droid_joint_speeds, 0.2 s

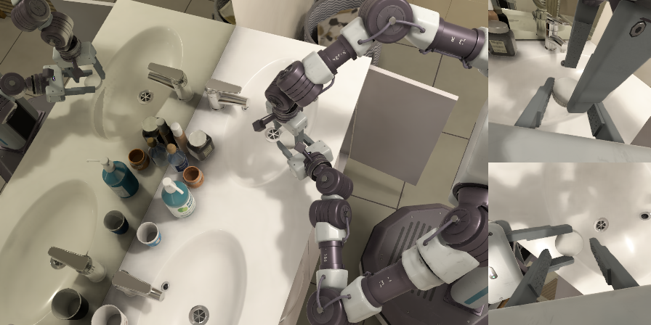R joints 115 -10 -127 70 -58 37 -77, 560 43 957, 0 0 -100, 93 -36 0, 70. L joints 41 42 -64 125 -6 -50 -117, 561 43 936, 79 -49 -37, -52 -85 1, 52. Torso joints 694. Camera 236 623 2223, 28 -32 -90, -89 -45 -12

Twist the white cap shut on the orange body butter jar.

[-0.13, 0.00, -0.02, 0.01, 0.05, -0.14, 0.04, 0.33, 0.00, 0.00, 0.00, 0.01, 0.01, -0.01, -0.01, 0.62, 0.000]
